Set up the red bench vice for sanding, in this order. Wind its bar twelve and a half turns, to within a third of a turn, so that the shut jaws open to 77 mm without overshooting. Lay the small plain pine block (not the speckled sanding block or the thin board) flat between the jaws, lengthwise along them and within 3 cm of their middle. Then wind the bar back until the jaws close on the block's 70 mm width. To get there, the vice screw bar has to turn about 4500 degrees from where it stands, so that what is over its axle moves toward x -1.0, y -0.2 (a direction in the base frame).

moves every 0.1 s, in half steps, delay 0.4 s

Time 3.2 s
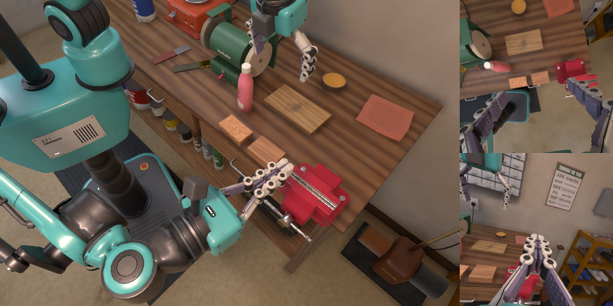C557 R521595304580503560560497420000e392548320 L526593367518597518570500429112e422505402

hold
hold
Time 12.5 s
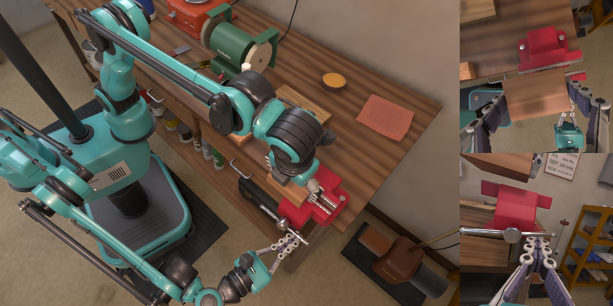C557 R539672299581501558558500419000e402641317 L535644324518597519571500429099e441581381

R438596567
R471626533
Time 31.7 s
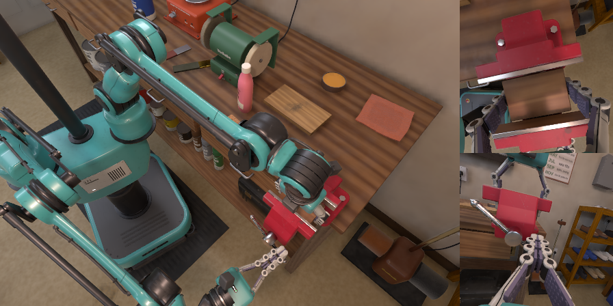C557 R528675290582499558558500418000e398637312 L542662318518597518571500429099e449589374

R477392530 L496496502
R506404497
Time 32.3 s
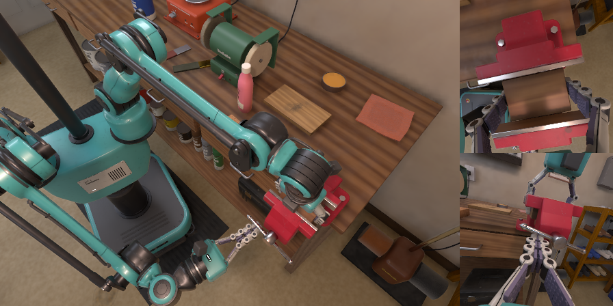C557 R514671305582501557557500418000e392614319 L543662318518597518571500429099e449589374

R518488478
R511494487 L496500498
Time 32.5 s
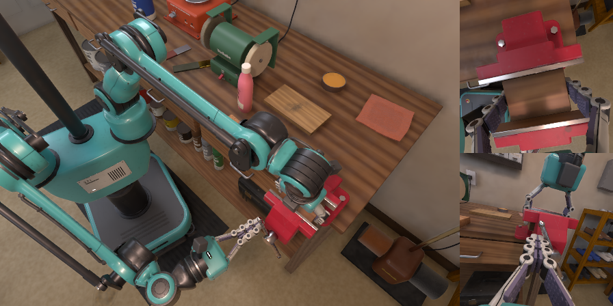C557 R515663304582501557557500418000e391611320 L543662318518597518570500429099e449589374

hold
hold
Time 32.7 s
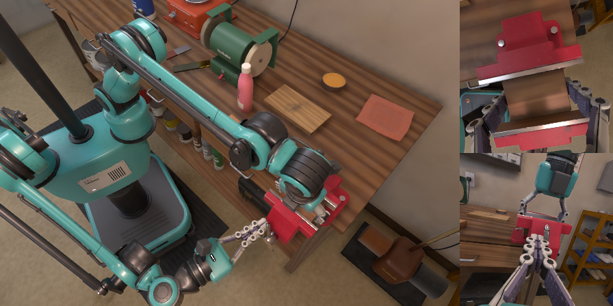C557 R517660302582501558558500418000e391612319 L543662318518597518570500429099e449589374

R500500498
hold
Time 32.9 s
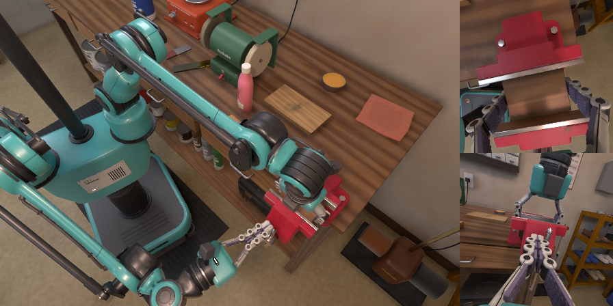C557 R519658300582500558558500418000e392613318 L543662318518597518570500429099e449589374

hold
L498500500
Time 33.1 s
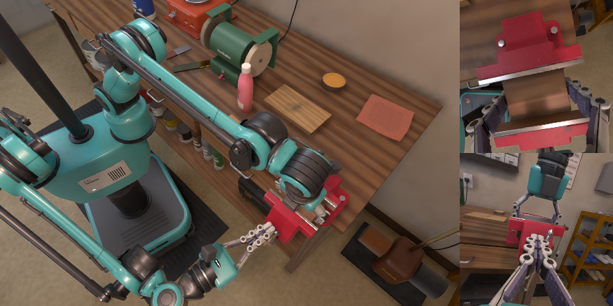C557 R520658299582500558558500418000e392614318 L543662318518597518571500429099e449589374

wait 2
R500502498
hold
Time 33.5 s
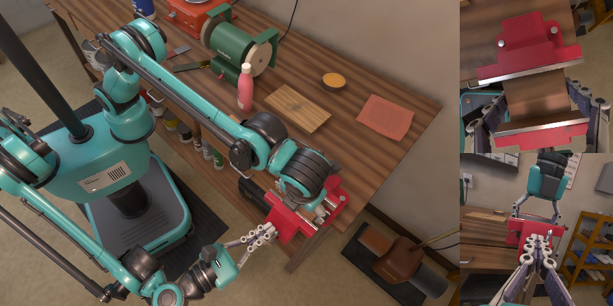C557 R520658299582500558558500418000e392614318 L543662318518597518571500429099e449589374

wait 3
L498500500500500500515
hold
hold
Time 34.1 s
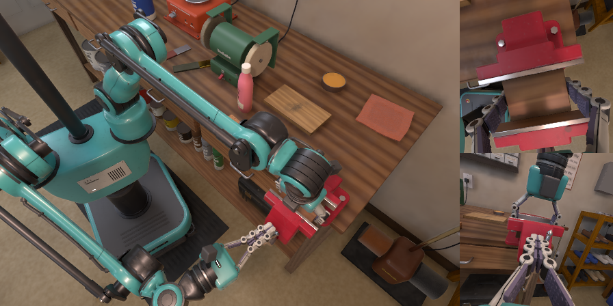C557 R520658299582500558558500418000e392614318 L543662318518597518571500429099e449589374

hold
hold
hold
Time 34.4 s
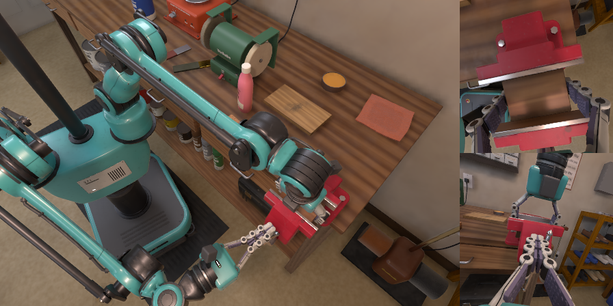C557 R520658299582500558558500418000e392614318 L543662318518597518571500429099e449589374

hold
R500502498
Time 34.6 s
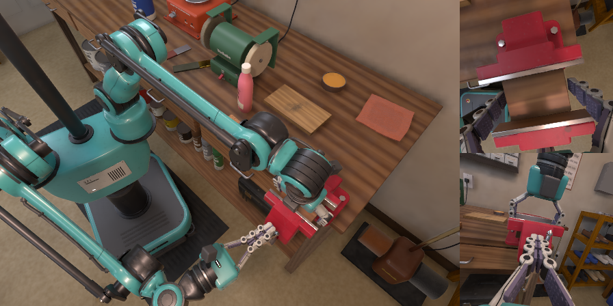C557 R520658299582500558558500418000e392614318 L543662318518597518571501429114e449589374

R502502496 L496494500
R503502494 L494470497
R505502493 L489442495
R507500491 L480412498
R505502491 L470398503
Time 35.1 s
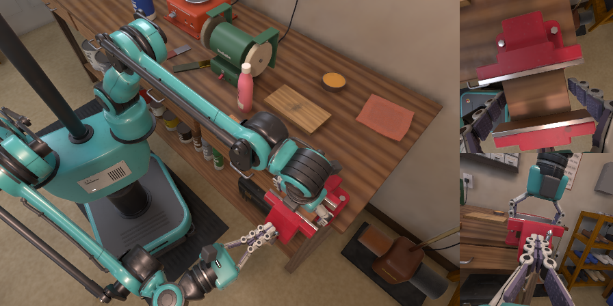C557 R520658299582500558558500418000e392614318 L543662318518597518571500429114e449589374

R494504499 L467402507
R480506502 L469420509
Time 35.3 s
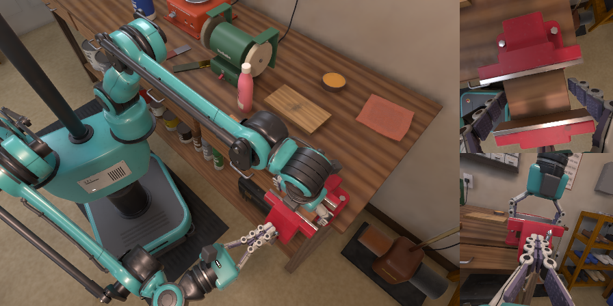C557 R520658299581500558558500419000e392614318 L543661318518597518571500429114e449589374

R459506490 L479450506
R441506474500502500540
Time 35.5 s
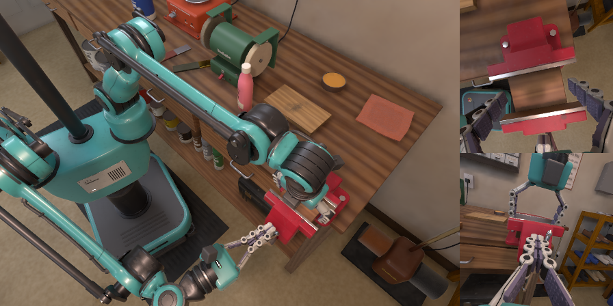C557 R520658299581500558558500419000e392614318 L541654317518597518571500429114e448588375

R430502463500500500540 L492490503
R429502457500500500540
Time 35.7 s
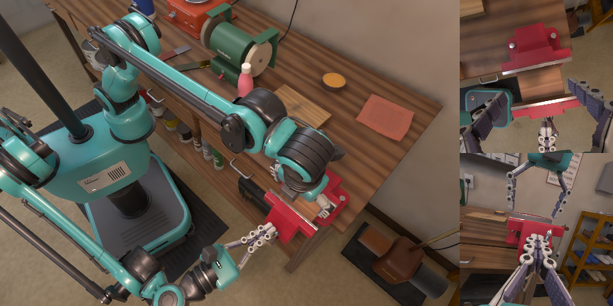C557 R520658299581500558558500419000e392615318 L539646318518597518571500429114e446586376

R431500457500500500540
R440500460500500500540
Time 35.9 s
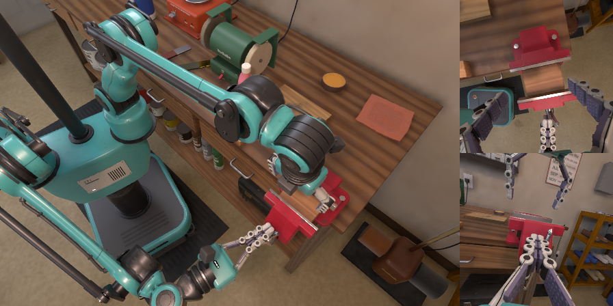C557 R518658298582500558558500418000e391613318 L537641318518597518570500429114e445585377

R459500474500498500540
R478500486498498500540
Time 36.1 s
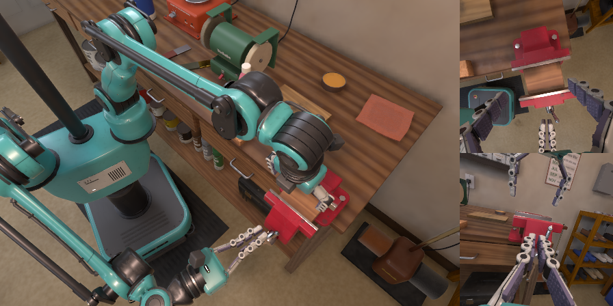C557 R513658295582500557557500418016e389611317 L537640318518597518570500429114e444585377

R492500497498498500521
hold
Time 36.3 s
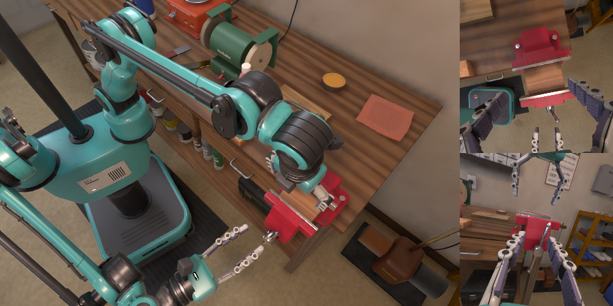C557 R507659292582500557557500418055e386610315 L537640319518597518571500429114e444584377

R496500500
hold
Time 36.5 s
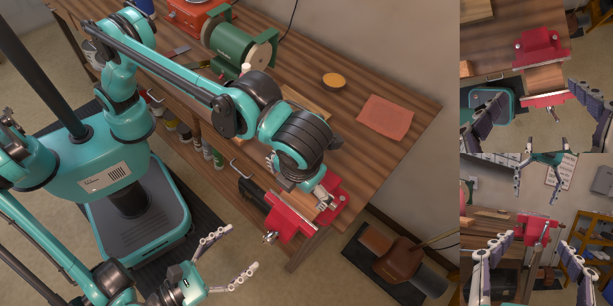C557 R503658289582500557557500418095e384609314 L536640319518597518571500429114e444584377

hold
hold
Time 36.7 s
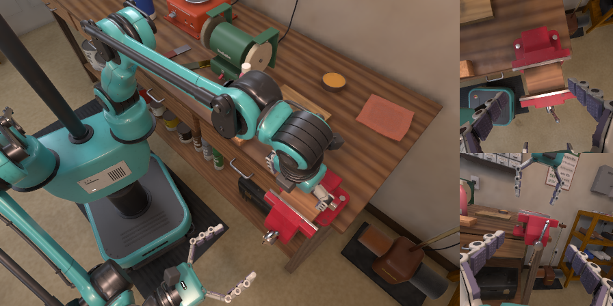C557 R503658289582500558558500418116e384609313 L537640319518597518571500429114e444584377

hold
hold
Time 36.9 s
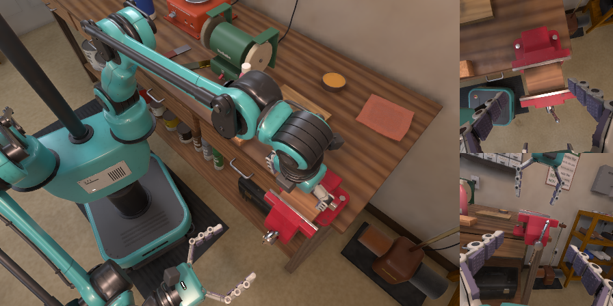C557 R502658288582500558558500418116e384609313 L537640319518597518571500429114e444584377

hold
hold
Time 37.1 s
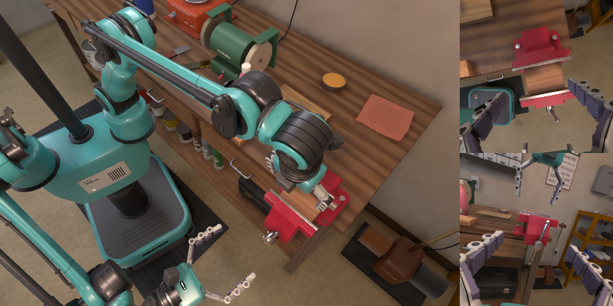C557 R502658288582501558558500418116e384609313 L537640319518597518571500429114e444584377

hold
hold
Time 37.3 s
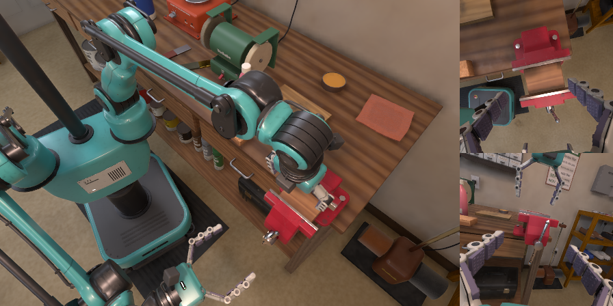C557 R502658288582501558558500418116e384609313 L537640319518597518571500429114e444584377

hold
hold
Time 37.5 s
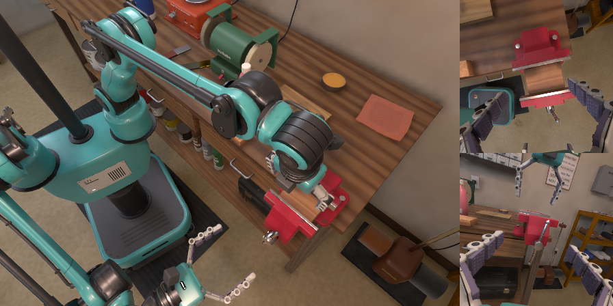C557 R502658288582501558558500418116e384609313 L537640319518597518571500429114e444584377

done
